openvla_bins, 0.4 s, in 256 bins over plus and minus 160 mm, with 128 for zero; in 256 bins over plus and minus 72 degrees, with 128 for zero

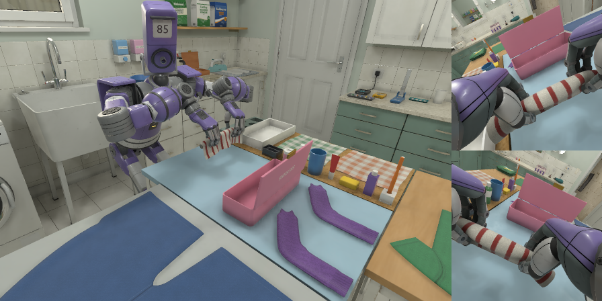R -52 -38 1041, 16 83 53, 74 26 -63, 11, tips 16 35 123, 21 60 125, 5 61 125, -12 57 122. L 27 -74 1117, -12 96 26, -73 -26 63, 13, tips 15 -31 125, 21 -58 125, 4 -59 125, -13 -55 123. Base. Camera 542, 3 -89 -45

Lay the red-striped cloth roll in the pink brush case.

129 125 125 128 128 128 1 128 125 129 128 129 129 128 128 128 128 127 128 130 125 124 128 128 128 27 128 128 128 128 128 128 128 129 128 128 128 128 128 128 128
